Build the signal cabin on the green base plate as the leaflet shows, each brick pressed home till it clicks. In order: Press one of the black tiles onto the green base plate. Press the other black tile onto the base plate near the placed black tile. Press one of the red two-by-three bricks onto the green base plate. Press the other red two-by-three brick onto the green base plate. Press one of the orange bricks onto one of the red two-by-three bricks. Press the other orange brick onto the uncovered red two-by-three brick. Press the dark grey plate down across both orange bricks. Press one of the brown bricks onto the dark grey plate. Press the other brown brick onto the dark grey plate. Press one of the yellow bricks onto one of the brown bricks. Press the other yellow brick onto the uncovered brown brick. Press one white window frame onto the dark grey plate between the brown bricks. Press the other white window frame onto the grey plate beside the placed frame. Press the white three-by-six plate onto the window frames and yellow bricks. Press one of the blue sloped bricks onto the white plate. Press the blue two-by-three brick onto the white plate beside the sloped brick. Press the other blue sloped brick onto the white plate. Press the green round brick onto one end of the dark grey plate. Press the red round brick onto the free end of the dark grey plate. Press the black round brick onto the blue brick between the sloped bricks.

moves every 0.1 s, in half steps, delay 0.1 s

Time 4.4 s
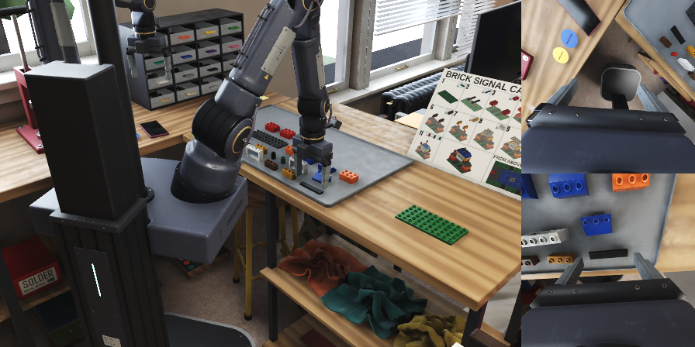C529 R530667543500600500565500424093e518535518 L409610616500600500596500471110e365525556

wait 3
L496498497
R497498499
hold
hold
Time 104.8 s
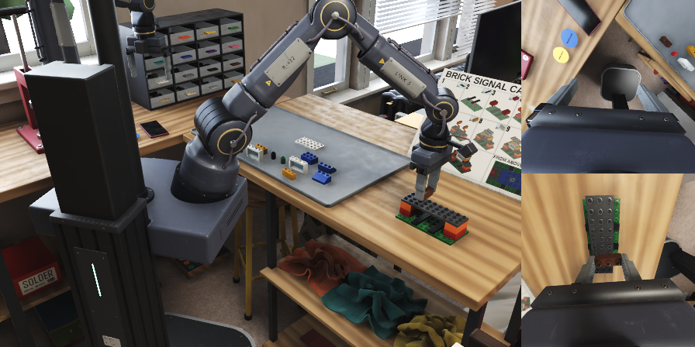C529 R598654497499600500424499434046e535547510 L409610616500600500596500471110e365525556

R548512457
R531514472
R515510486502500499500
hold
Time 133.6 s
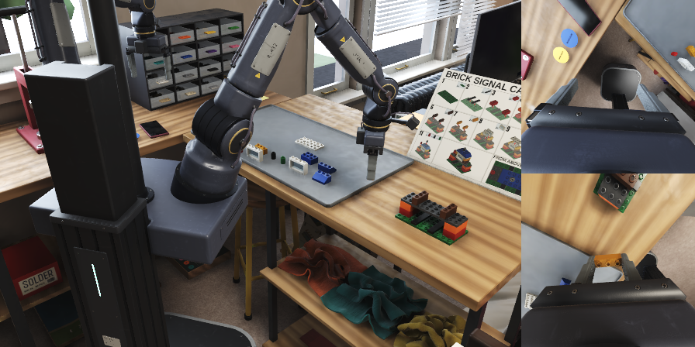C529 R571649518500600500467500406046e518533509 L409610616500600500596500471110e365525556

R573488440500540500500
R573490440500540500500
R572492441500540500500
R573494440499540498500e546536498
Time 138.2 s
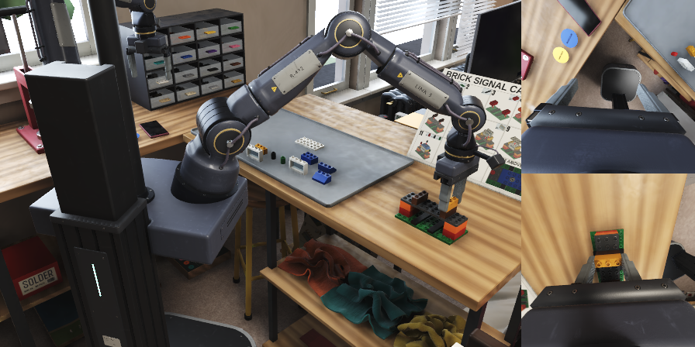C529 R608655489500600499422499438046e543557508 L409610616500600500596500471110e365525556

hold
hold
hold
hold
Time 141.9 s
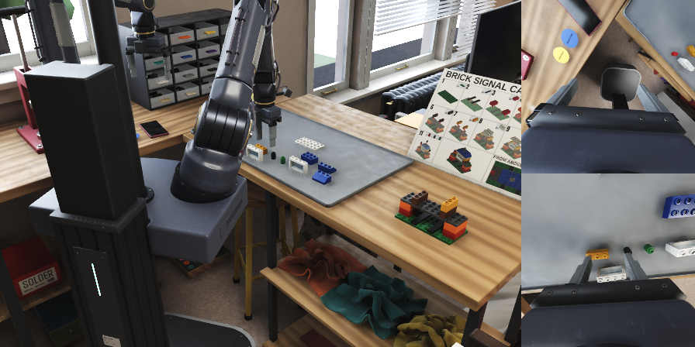C529 R496664604500600500561500421060e492544555 L408610616500600500596500471110e365525556

R485510514502500499500
hold
hold
R501500497
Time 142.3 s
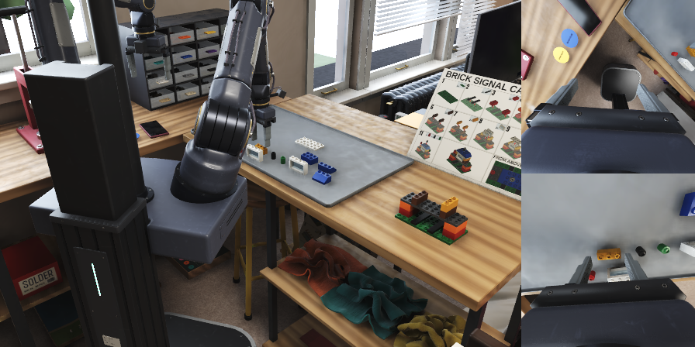C529 R494665606500600500561500421060e491545557 L408610616500600500596500471110e365525556

hold
hold
hold
R503500496
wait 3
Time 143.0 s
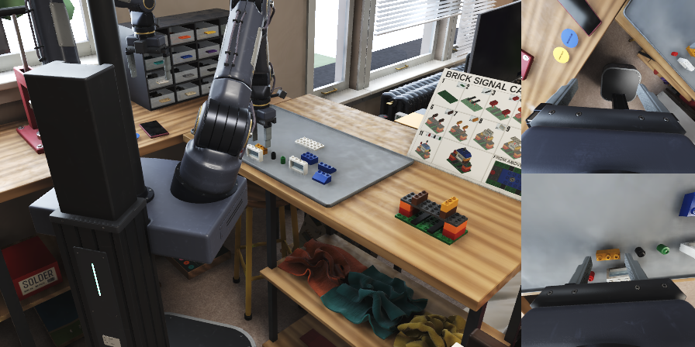C529 R495666606500600500561500421060e491545557 L408610616500600500596500471110e365525556

R499510498
R499522498
R499530498
R501526497
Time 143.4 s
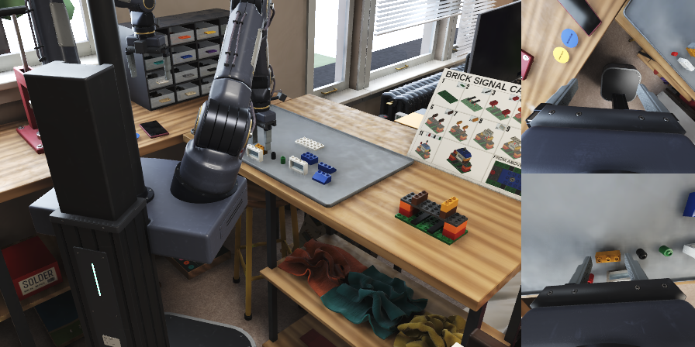C529 R494669606500600500561500421060e491547558 L408610616500600500596500471110e365525556

R501516497
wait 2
R499498498500500500460
R499500498500500500460
R499500498500500500460
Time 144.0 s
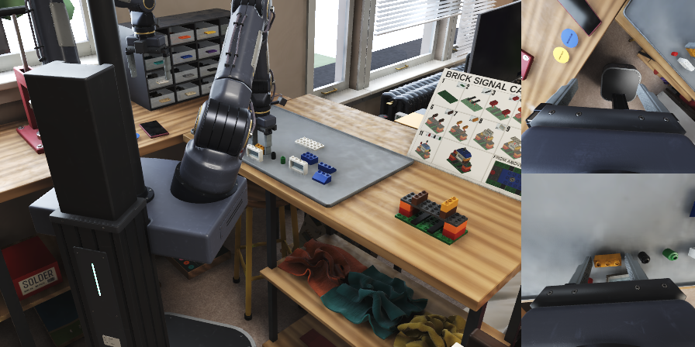C529 R495672606500600500561500421060e491549560 L408610616500600500596500471110e365525556

R499498498500500500460
R499498498500500500490
R500498500500500500490
R502496499500500500490
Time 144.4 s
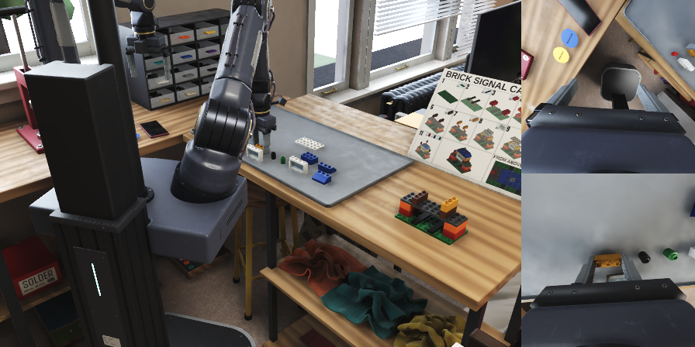C529 R494672606500600500561500421046e491549560 L408610616500600500596500471110e365525556

R503486496
R506474490
R522458476500504500500
R542446458500510500500
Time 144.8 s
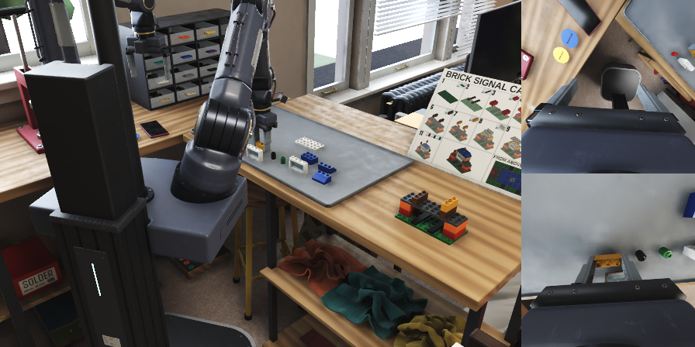C529 R497667604500600500560500420046e492545556 L408610616500600500596500471110e365525556

R558448441500520500500
R568454430500530500500
R573464425500536500500
R576470422500538500500
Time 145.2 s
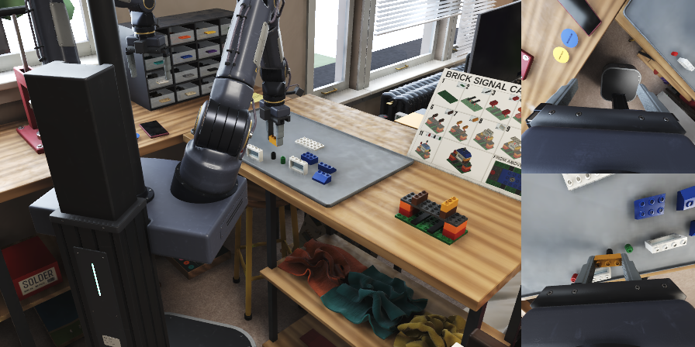C529 R508658593500600500547500412046e496539547 L408610616500600500596500471110e365525556

R574476423500538500500
R577478421500540500500
R576482422498538501500
R576484422498538501500
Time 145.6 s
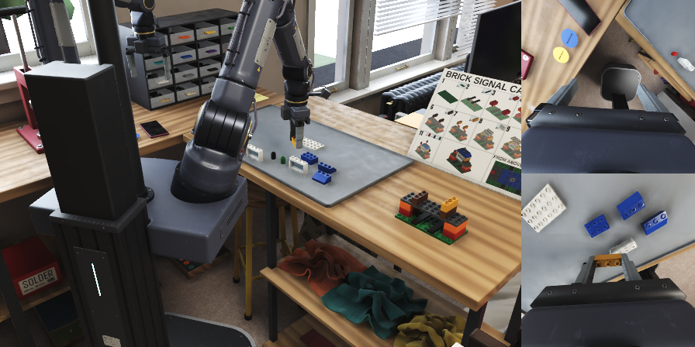C529 R526653574500600500517501402046e503532531 L408610616500600500596500471110e365525556

R575486424499538498500
R576486423499540498500
R576488422500538500500
R579490420500540500500
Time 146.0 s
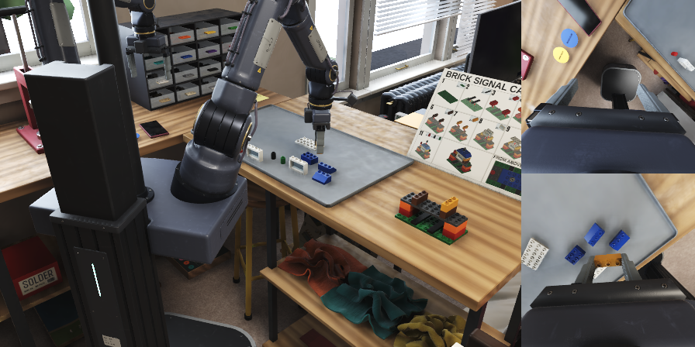C529 R542650559500600500490500401046e508531523 L408610616500600500596500471110e365525556

R577492421500540500500
R576492422499538498500
R576494422499538498500
R577496421500538500500
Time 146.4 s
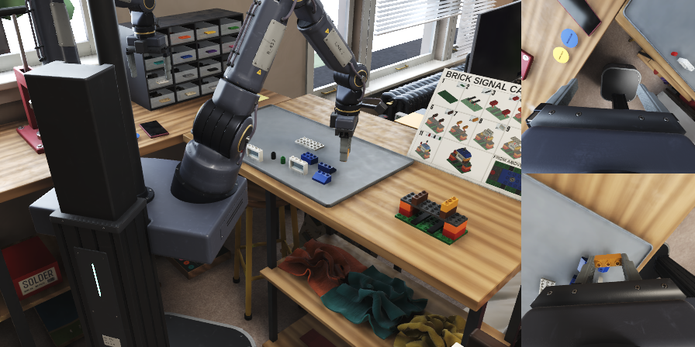C529 R558649542500600500462500408046e512531518 L409610616500600500596500471110e365525556

R576496423500538500500
R577498421499540498500
R576500422499538498500
R576500422500538500500
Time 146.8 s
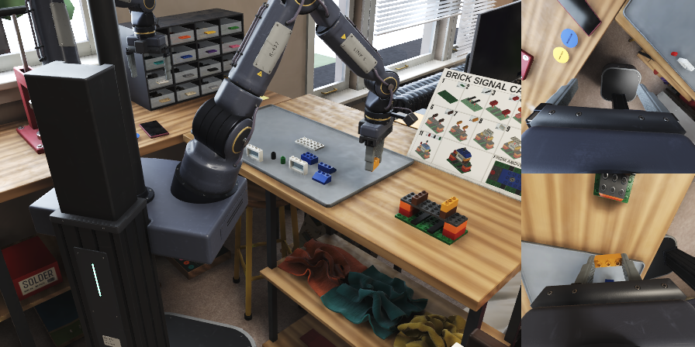C529 R572649528500600500440500420046e517534517 L409610616500600500596500471110e365525556

R576502422500534500500
R577504421500530500500
R568508430499520498500
R556510440499510498500
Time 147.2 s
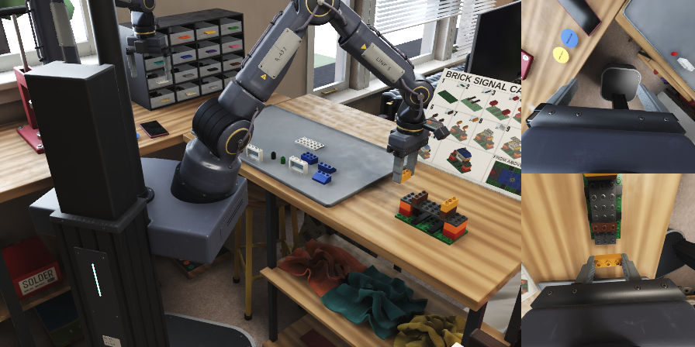C529 R590650510500600500423500437046e529543516 L409610616500600500596500471110e365525556

R536512460
R522512476
R508506489
hold
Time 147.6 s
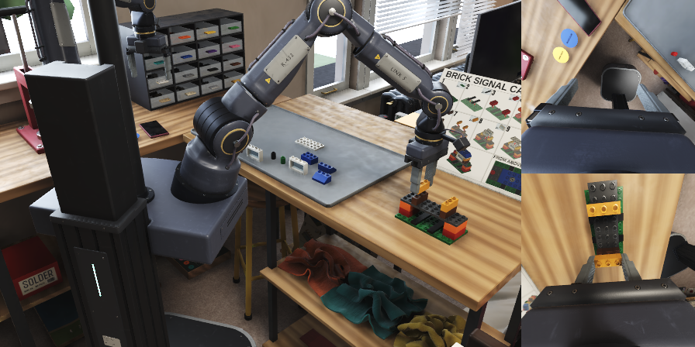C529 R595653505500600500422500437046e533547515 L409610616500600500596500471110e365525556

R497498499
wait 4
R496496500
hold
hold
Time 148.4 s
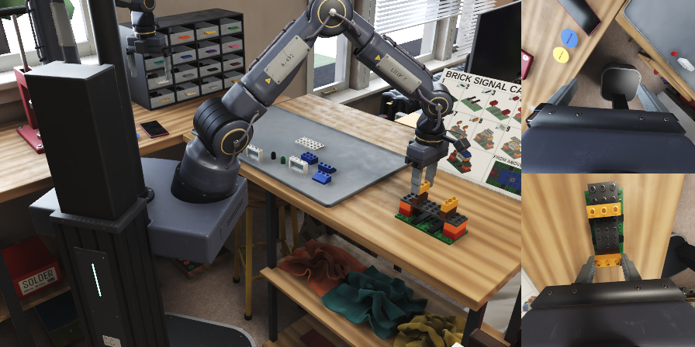C529 R595652505500600500422500437046e533547515 L409610616500600500596500471110e365525556

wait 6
R497502499500502500500
R497504499
R497506499
hold
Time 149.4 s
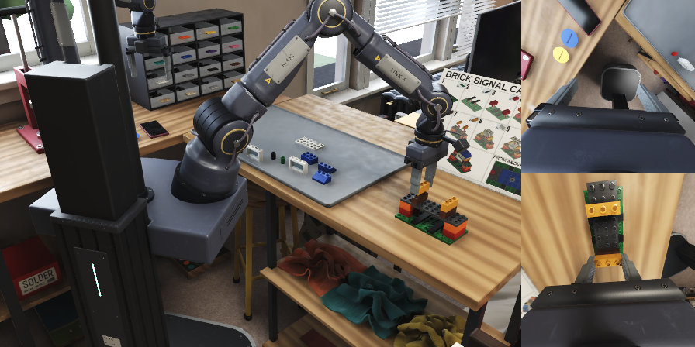C529 R595653505500600500421500438046e534547516 L409610616500600500596500471110e365525556

R499502498
R499502498
R497502499
R497502499
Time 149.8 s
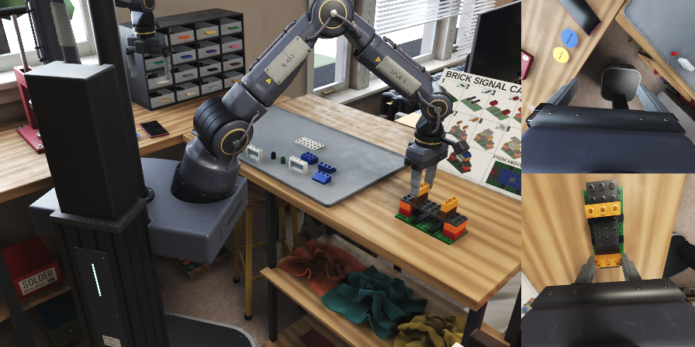C529 R595654505500600500421500438046e534548516 L409610616500600500596500471110e365525556

R497506499
R497512499
R497516499
R497518499
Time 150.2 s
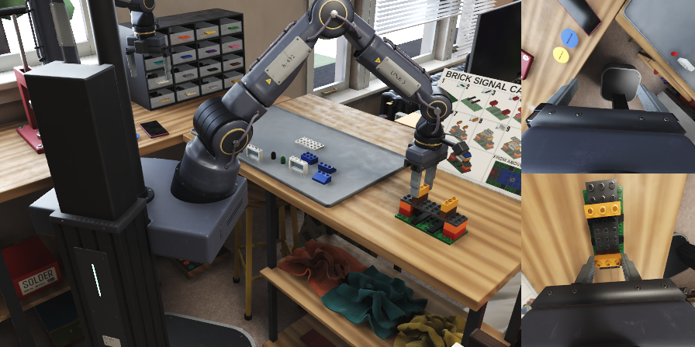C529 R595655505500600500421500438046e535548516 L408610616500600500596500471110e365525556

R497516499
hold
R497508499
R497500499
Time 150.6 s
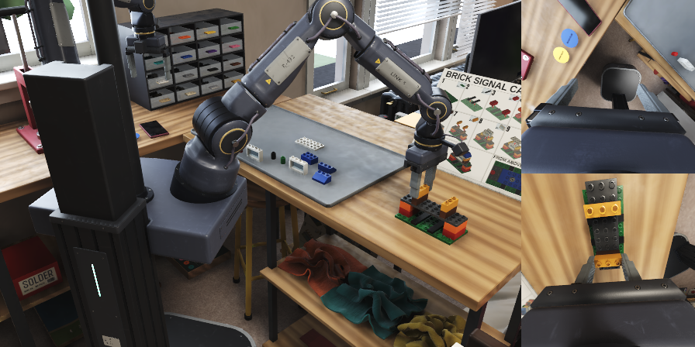C529 R595655505500600499422500438046e535548516 L408610616500600500596500471110e365525556

R497498499
hold
hold
hold
R497498499500500500510
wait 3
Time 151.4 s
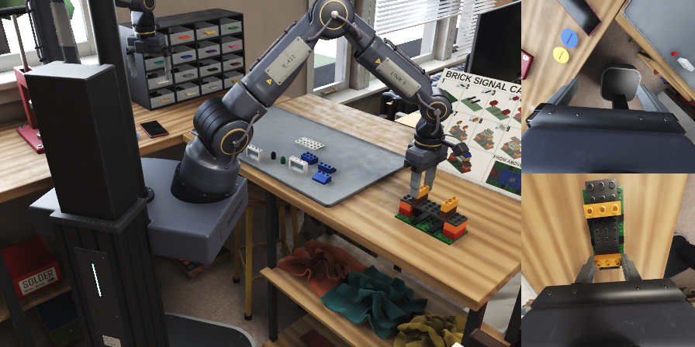C529 R595655505500600499421500438046e534548516 L409610616500600500596500471110e365525556

hold
hold
R495494503
R488488508
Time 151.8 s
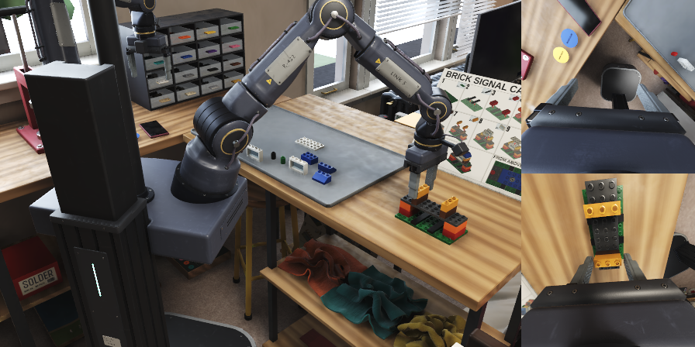C529 R595655505500600499421500438056e534548516 L409610616500600500596500471110e365525556

R474482519
R456482537
R436486555
R425490565500498500500
